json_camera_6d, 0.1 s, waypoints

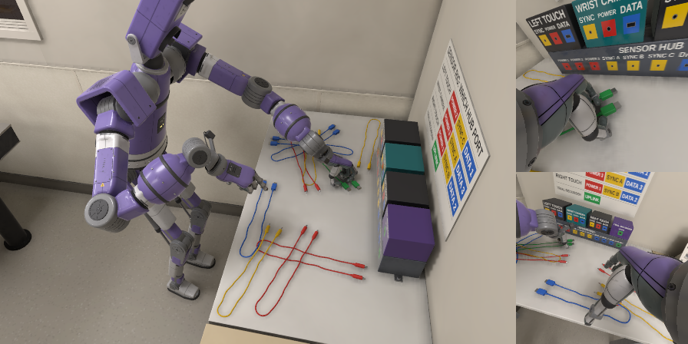R -34 40 1201, 15 46 88, 96 16 -24, 72, tips 15 -12 123, 15 105 124, 6 43 74, -10 40 66. L 318 48 1444, 16 89 43, -92 29 -27, 14, tips 17 -26 106, 17 -68 108, 6 -43 74, -10 -40 66. Base. Camera 1041, -3 -72 -69
{"right": {"position": [-0.034, 0.040, 1.201], "rotation": [0.249, -0.875, 0.415, 0.957, 0.157, -0.243], "gripper": 0.072, "thumb": [0.015, -0.012, 0.123], "index": [0.015, 0.105, 0.124], "middle": [0.006, 0.043, 0.074], "ring": [-0.010, 0.040, 0.066]}, "left": {"position": [0.318, 0.048, 1.444], "rotation": [0.364, 0.356, -0.860, -0.918, 0.294, -0.267], "gripper": 0.014, "thumb": [0.017, -0.026, 0.106], "index": [0.017, -0.068, 0.108], "middle": [0.006, -0.043, 0.074], "ring": [-0.010, -0.040, 0.066]}, "base": [0.000, 0.000, 0.000]}

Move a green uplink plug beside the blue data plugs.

{"right": {"position": [-0.033, 0.040, 1.200], "rotation": [0.252, -0.872, 0.419, 0.957, 0.161, -0.240], "gripper": 0.072, "thumb": [0.015, -0.012, 0.123], "index": [0.016, 0.106, 0.124], "middle": [0.006, 0.043, 0.075], "ring": [-0.010, 0.040, 0.066]}, "left": {"position": [0.322, 0.055, 1.440], "rotation": [0.446, 0.326, -0.833, -0.875, 0.352, -0.331], "gripper": 0.014, "thumb": [0.017, -0.025, 0.106], "index": [0.016, -0.068, 0.108], "middle": [0.006, -0.043, 0.075], "ring": [-0.010, -0.040, 0.066]}, "base": [0.000, 0.000, 0.000]}
